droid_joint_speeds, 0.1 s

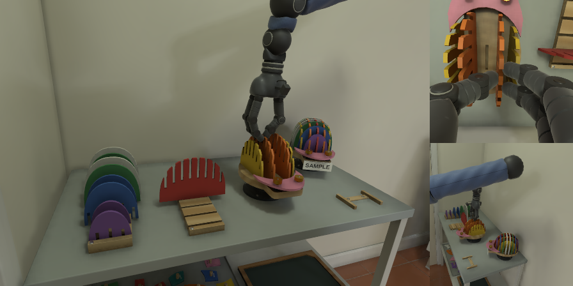R joints 120 44 -125 122 -64 10 105, 652 -235 999, 2 5 -100, 50 86 6, 3, tips 0 -14 176, 15 11 178, -15 11 178. Torso joints 716. Camera 266 432 1216, 62 -72 -32, -75 -66 5

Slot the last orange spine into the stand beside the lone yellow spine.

[0.00, 0.01, 0.00, 0.00, -0.01, 0.01, -0.01, 0.95, 0.000, -0.009, 0.001, 0.000, 0.013, 0.001, 0.000, 0.013, 0.001, 0.000]
